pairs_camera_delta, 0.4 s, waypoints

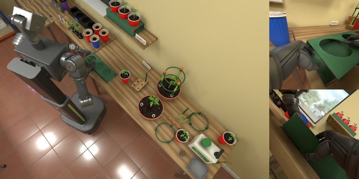R -405 -215 1535, 38 -19 90, 24 -92 -30, 67, tips 16 12 104, 18 92 103, 4 92 105, -11 90 103, -24 88 86. L -443 -313 1607, 40 82 41, -80 53 -27, 23, tips 14 -16 104, 12 -67 105, 5 -37 63, -8 -34 56, -18 -33 50. Base. Camera 2091, 3 -44 -90

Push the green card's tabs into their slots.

R: position x=+3 y=-2 z=+5 rotation rx=-2.3 ry=-2.1 rz=+0.9 grip=-14 thumb thumb_x=-1 thumb_y=+5 thumb_z=-1 index index_x=+0 index_y=-4 index_z=+2 middle middle_x=+0 middle_y=-2 middle_z=+1 ring ring_x=+0 ring_y=+0 ring_z=+0 little little_x=+0 little_y=+0 little_z=+0 | L: position x=+0 y=+7 z=+8 rotation rx=+0.1 ry=-1.0 rz=-0.4 grip=+7 thumb thumb_x=-14 thumb_y=+5 thumb_z=-1 index index_x=-3 index_y=-5 index_z=+0 middle middle_x=+0 middle_y=+0 middle_z=+0 ring ring_x=+0 ring_y=+0 ring_z=+0 little little_x=+0 little_y=+0 little_z=-1 | base forward=+0 left=+0 turn_left=+0.0
